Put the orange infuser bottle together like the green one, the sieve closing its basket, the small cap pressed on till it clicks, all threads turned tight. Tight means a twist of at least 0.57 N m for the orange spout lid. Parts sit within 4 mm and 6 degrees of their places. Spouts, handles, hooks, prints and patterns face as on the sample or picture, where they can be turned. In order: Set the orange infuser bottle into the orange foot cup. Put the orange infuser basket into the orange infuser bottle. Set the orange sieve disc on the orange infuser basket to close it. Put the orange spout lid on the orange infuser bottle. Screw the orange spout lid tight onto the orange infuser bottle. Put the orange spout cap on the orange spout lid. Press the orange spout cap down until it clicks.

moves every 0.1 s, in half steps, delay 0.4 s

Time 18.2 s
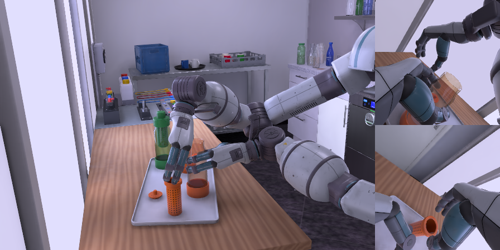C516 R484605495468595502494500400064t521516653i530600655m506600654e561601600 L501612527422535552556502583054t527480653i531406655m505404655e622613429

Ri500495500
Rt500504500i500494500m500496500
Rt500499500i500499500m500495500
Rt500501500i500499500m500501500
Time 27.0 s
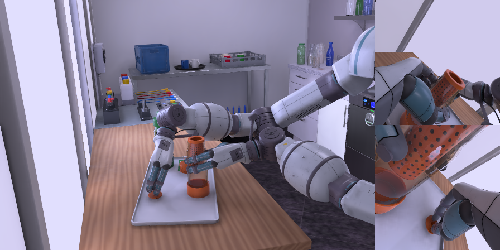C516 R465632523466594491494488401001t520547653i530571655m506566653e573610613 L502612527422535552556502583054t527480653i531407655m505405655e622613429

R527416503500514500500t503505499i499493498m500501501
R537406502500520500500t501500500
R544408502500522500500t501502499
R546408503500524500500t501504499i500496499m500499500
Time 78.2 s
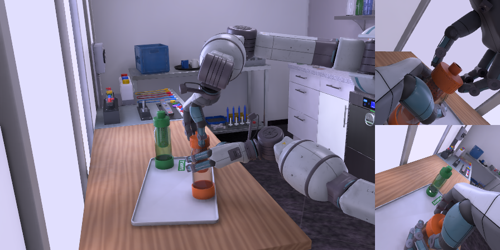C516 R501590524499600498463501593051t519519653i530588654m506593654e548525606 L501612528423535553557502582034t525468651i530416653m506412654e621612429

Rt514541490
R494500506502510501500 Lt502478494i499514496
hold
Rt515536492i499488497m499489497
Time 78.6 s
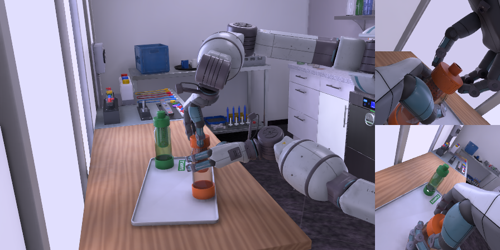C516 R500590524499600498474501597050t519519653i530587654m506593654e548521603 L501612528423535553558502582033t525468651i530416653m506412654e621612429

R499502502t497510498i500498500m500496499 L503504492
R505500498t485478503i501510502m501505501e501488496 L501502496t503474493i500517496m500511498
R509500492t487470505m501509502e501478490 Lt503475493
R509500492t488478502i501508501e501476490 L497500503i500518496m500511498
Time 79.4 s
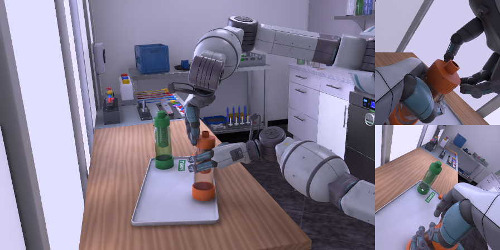C516 R500590524498600499485500599045t524524653i530586653m506594654e548516599 L502612527422534552556503583023t525462650i530420652m506417653e622613429

R506466500499476497500t501492500i500514500m500511500e515468518
R508466503501468498500t503497500i500511500m500507500e515476524
R508464501500464500500m499502500e516480529
R509468499500464500500t502502500
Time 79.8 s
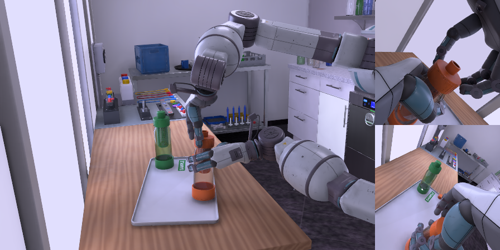C516 R501589523498600499484500599058t519515653i530590654m506597654e549511598 L501612527421534551556503583023t525463650i530420652m506419653e622612429

R507476498500472500500
R504480499500480500500
R503490499500490500500m500499500 L500500500
R502498501500496500500
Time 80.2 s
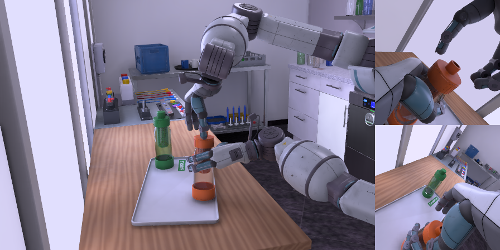C516 R503581523499600499461500592076t521509653i530605654m506607654e552505604 L501612527422534552556502583023t525462650i530420652m506419653e621613429

hold
Lt505476493i499518495m500506498
Rt500502500i499499500
R511504510500494500500t500505500i499495500m500496500 L500498500
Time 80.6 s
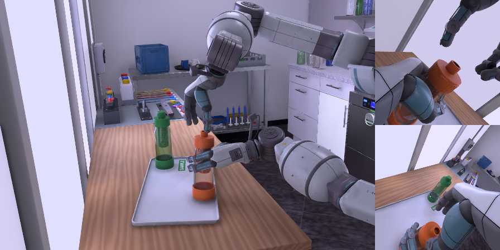C516 R504577523499600499450500587074t521511653i530605654m505606654e554505606 L501612527422534552556502583023t525462650i530420652m506419653e621613429

R528510524503486499500t500509500i500492500m500493500 L500494500
R544518545505474498500t500511500i500490500m500490500 L502492501
R550526564505466498500t500511500i500489500m500489500e533516583 L501490503497500501500
R543536578505462498500t500508500i500495500m500490500e542528601 L500492500500500500500
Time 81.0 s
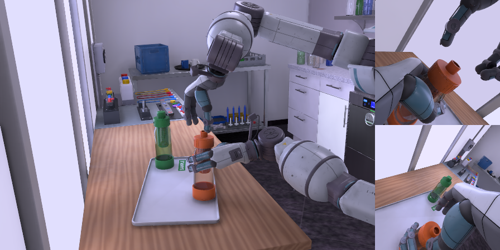C516 R504578523499600499450500586074t521511653i530605654m505605654e554505606 L501612527422534552556502583023t526463650i530420652m506419653e621613429

R530542586505462498500t500502500i500496500m500496500e547538603 L496494499
R514550589508460496500t500501500i500498500m500497500e552550607 L493498496505500498500
R502552587508460496500t500499500i500499500m501500500e557564606 L489500494505500498500
R494556587506460496500t500507499i500495499m500497499e562582603 L490498492505500498500
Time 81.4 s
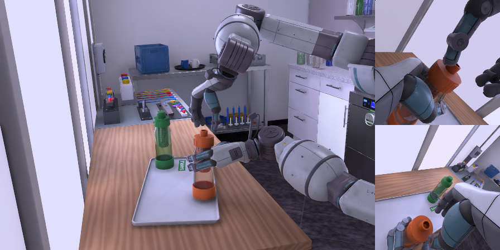C516 R511581531500600502436498577052t521522653i530594654m505595654e558507618 L501611527422534552556503583023t526463650i530420652m506419653e621613429

R487558587505462498500t500500501i500499500m500499500e568588599 L492500493505500498500
R483560587505462498500t500502500i500499500e573584590 L493498496505500498500
R478560583505460498500t500498501i500502501m500501501e578572581 L493500496505500498500
R475562580505460498500 L493500496
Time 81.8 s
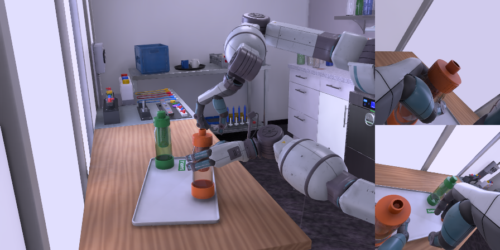C516 R514592551500600508415496553044t522525653i530590654m506590654e571521644 L499610526422533553556500583023t526463650i530420652m506419653e621612429

R471562579505460498500 L494502494503500499500
R470564581507462498500 L497504497
R470562581506462500500 L499506497
R473562580504462499500 L500504500t505475492
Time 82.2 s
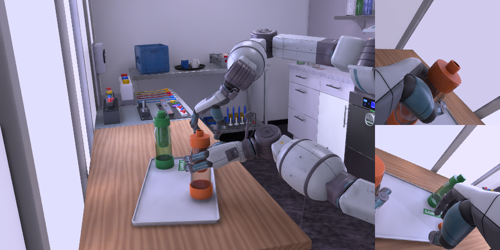C516 R511603567500599513405496531041t521527653i530588654m506589654e582533658 L498610526423533554556496583023t526463650i530420652m506419653e621612429

R472560575503462499500 L502506501
R477548562503470499500 L502504501
R483534545503478499500 L500504500
R490518524
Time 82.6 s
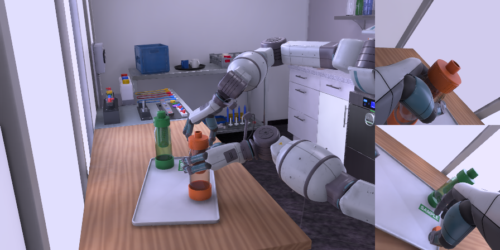C516 R505616583498598518400497503043t521526653i530589655m506589655e597543669 L497611525423532555556495583023t526463650i530420652m506419653e622613429

R495508509500496500500 L501502498501500498500
hold
hold
R502516501
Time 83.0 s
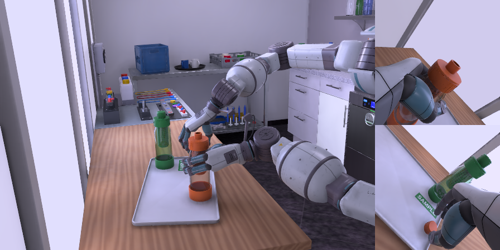C516 R500626597495598520402499480043t521526653i530589655m506589655e607548674 L497612525423532555556495583023t527463650i530420652m506419653e622613429

R503534499
R501540498
R498532499
R500520500
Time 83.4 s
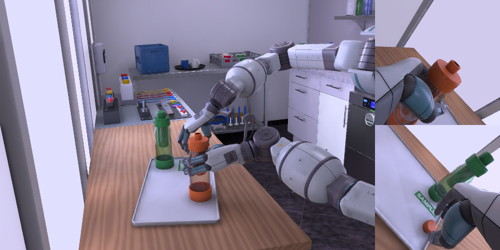C516 R500627598495598520402499479043t521526653i530589655m506589655e607548674 L497612525423532555556494583023t527463650i530420652m506419653e622613429

hold
hold
hold
hold
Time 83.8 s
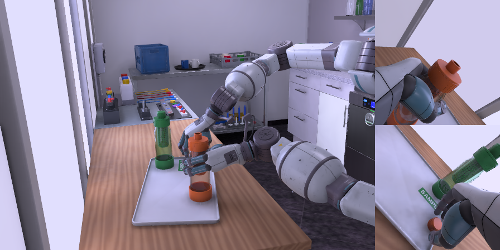C516 R500634598495598520402499480043t521526653i530589655m506589655e605547673 L497612525423533555556494583023t527463650i530420652m506419653e622613429

hold
R500498500
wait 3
Rt500505500i500496500m500496500
Rt500506500i500494500m500495500
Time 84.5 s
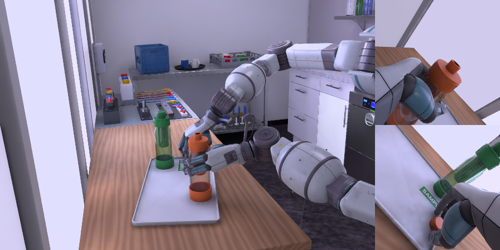C516 R500634598495598520402499480043t521526653i530589655m506589655e605547673 L497612525423533555556494583023t527463650i530420652m506419653e622613429

Rt500506500i500494500m500495500
Rt500505500i500494500m500495500
Rt500505500i500494500m500495500
Ri500494500m500495500
Rt500499500i500499500m500495500
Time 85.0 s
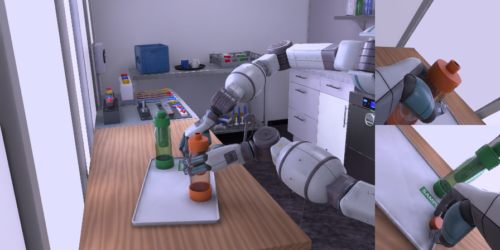C516 R500634598495598520402499480033t522532653i530584655m506585655e605547673 L497612525423533555556494583023t527463650i530420652m506419653e622613429

Rt500503499i500497499m500499500
Rt501510498i500493498m500499499
Rt501518496i500489497m500497498
Rt501516496
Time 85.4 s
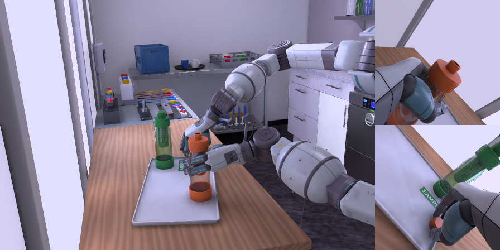C516 R500634597495598520402499480027t521533654i530581655m506580655e605547673 L497612525423533555556494583023t527463650i530420652m506419653e622613429

Rt501516496m500495498
Ri499489497
hold
hold
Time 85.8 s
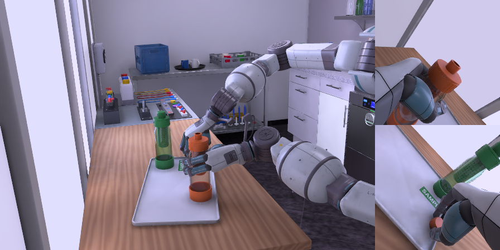C516 R500634598495598520402499480025t521535653i530580655m506580654e605547673 L497612525423533555556494583023t527463650i530420652m506419653e622613429

R501476498t502516496i500488497
R501452492
R504430463t502518495i500487496m501494498
R507424437500502500500
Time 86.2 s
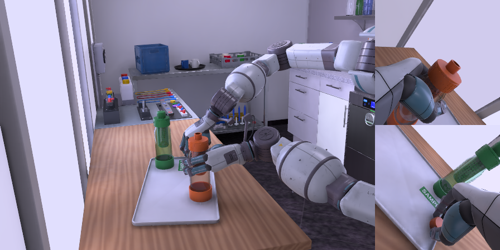C516 R500634597495598520402499480024t521535653i530580655m505580654e605547673 L497612525423533555556494583023t527463650i530420652m506419653e622613429

R507420416500504500500t502519495i499487496 L500500500
R507422411t502520494
R508424410501502498500
R507424411501502498500
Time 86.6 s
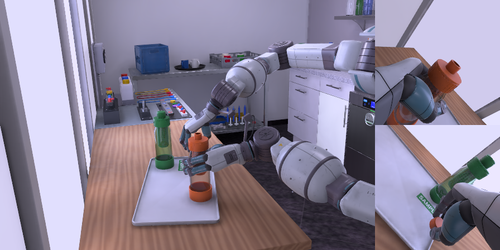C516 R501624593494598520402499480024t521535653i531579655m506580654e605547674 L497612525423533555556494583023t527463650i530420652m506419653e622613429

R507424411500504500500
R504424413500504500500
R501426411
R496428408499502497500
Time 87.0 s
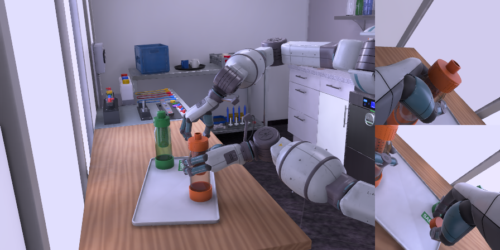C516 R502606573495598520402499482024t521535653i530579655m506580654e592541666 L497612525423533555556494583023t527463650i530420652m506419653e622613429

R492430406e433452431
R486432404500504500500e437444426
R484436404
R487444401500504500500
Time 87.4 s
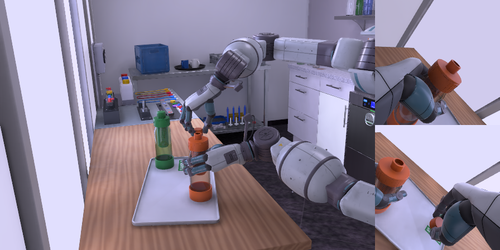C516 R503591555496598519401499484024t521535653i530579655m506580654e579533655 L497612525423533555556494583023t527463650i530420652m506419653e622613429

R494456399
R504474402500502500500e451464416
R511492424e464474433
R514498446e478482454
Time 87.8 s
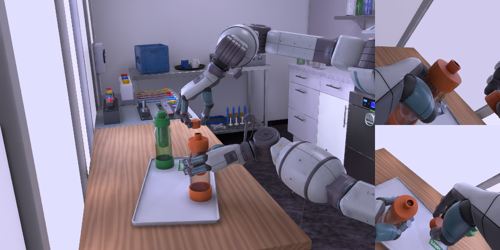C516 R500578535497598519401499487024t521535653i530579655m506580654e566523638 L497612525423533555556494583023t527463650i530420652m506419653e622613429

R508504475
R502500494498500499500
hold
hold
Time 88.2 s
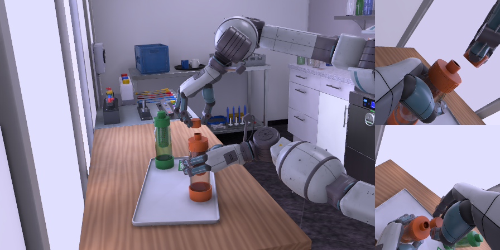C516 R502575518497598520401499488024t521535653i530579655m506580654e558517624 L497612525423533555556494583023t527463650i530420652m506419653e622614429

hold
R503508499499500502500
R504518499501500504500t503519495m500493498
R504524501501500504500
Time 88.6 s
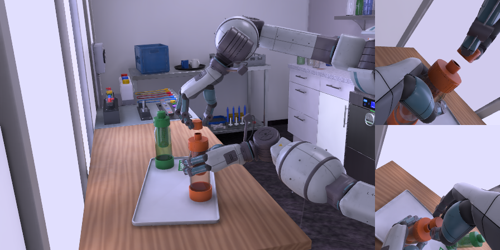C516 R502575518497598519401500488024t521535653i530579655m506580654e558517624 L497612525423533555556494583023t527463650i530420652m506419653e622614429

R502522501499500504500
R500520500
R502518501
R501518503
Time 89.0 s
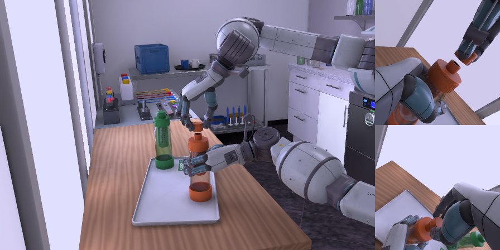C516 R503577517495598519401498488024t522535653i530579655m505579654e558518624 L497612525423533555556494583023t527463650i530420652m506419653e622614429

R499516502
R500516500
R500512500
R502508501
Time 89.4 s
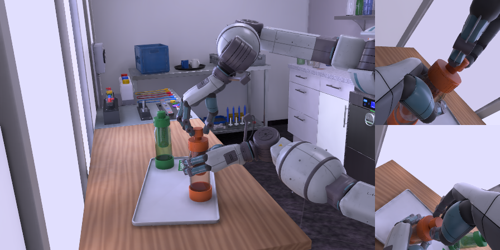C516 R503581517494598518401497488023t522535653i530579655m505579654e558520624 L497612525423533555556494583023t527463650i530420652m506419653e622614429

hold
hold
hold
R500504500t501515496i499490497m501495498
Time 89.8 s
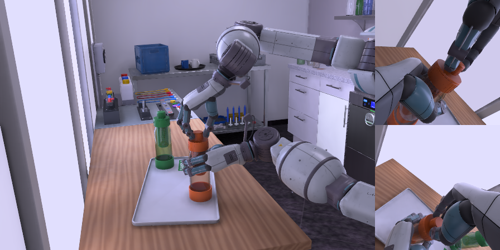C516 R503583518494598518401497488023t522535653i530579655m505579654e557521625 L497612525423532555556494583023t527463650i530420652m506419653e622614429

R500502500t500505499i500497499m500498499
R500500500t500499500i500501500m500501500
R500498500e501488496
Rt500499500m500501500e502490501
R501492498i500501500m500501500
R502480501t500497500i500503500m500503500
R498462499t500495500i500506500m500506500
R484460499t500496500m500504500
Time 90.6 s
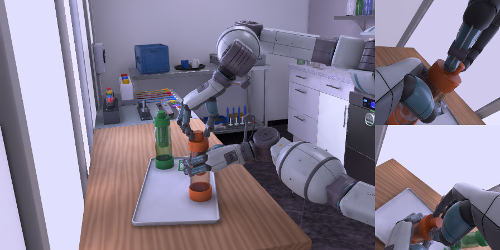C516 R503583518494598518401497488027t522533653i530581655m505581655e557521624 L497612525423532555556494583023t527463650i530420652m506419653e622614429

R467472497t500499500i500502500
R459486497
R463498498t500501500
R477502499
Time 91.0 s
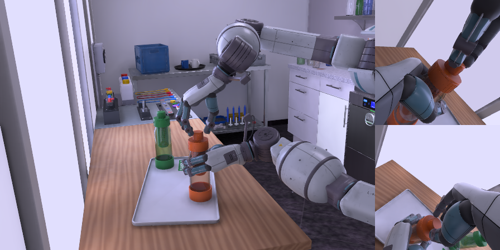C516 R502578517494598518401497488035t521530654i530585655m505585655e558519624 L497612525423533555556494583023t527463650i530420652m506419653e622613429

hold
hold
hold
hold
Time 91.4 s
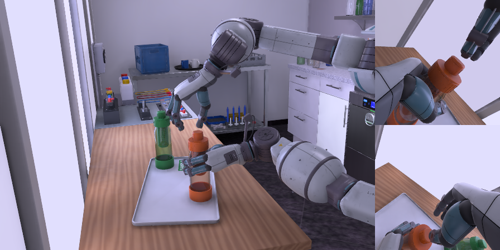C516 R495576517495598518401497488036t521530654i530586655m505586655e557519622 L497612525423533555556494583023t527463650i530420652m506419653e622613429

R498508499
R499518497e499500497
R499522497e498500495
R500520500
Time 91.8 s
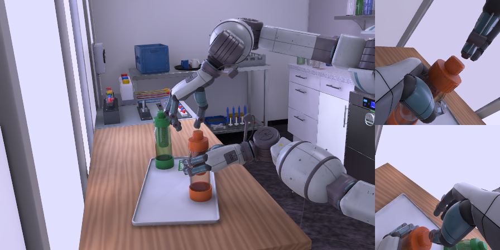C516 R495575517494598518401497488036t521530654i530586655m505586655e557519622 L497612525423533555556494583023t527463650i530420652m506419653e622613429

R499526502t501501500
R499532504t502501500
R497538503
R497542503t505501501
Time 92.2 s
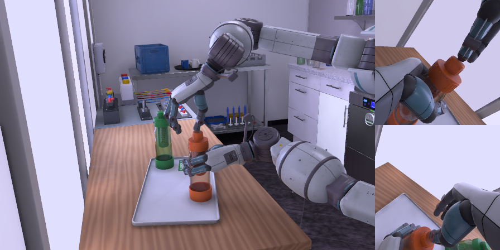C516 R494578517494598518401497488036t520530653i530586655m505586655e556518622 L497612525423533555556494583023t527463650i530420652m506419653e622613429

R496544505t507501501
Rt509501501
Rt511501501
Rt512500502
